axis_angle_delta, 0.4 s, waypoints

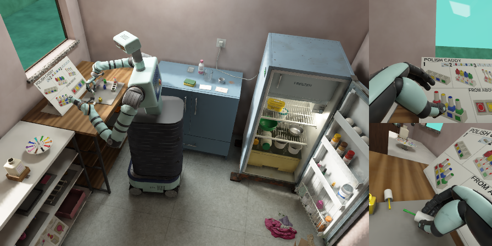R 526 -237 818, -17 36 -92, 79 61 9, 12, tips 13 26 104, 20 49 105, 5 51 105. L 545 27 933, 39 -81 -45, -85 -13 -51, 37, tips 12 -14 104, 18 -65 105, 4 -64 105. Base. Camera -283 1532 2125, 2 -74 -67, -100 -6 3

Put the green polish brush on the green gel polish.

right position: -1.5 -5.4 1.6; rotation: -0.25 -0.80 0.55 28.6; gripper: 0.0; thumb: 0.1 1.2 -0.4; index: -0.1 -0.6 -0.2; middle: 0.0 -0.4 -0.2
left position: 0.0 0.0 0.0; gripper: 3.7; thumb: 0.0 -0.1 0.0; index: 0.0 0.0 0.0; middle: 0.0 0.0 0.0
base: 0.0 0.0 0.0
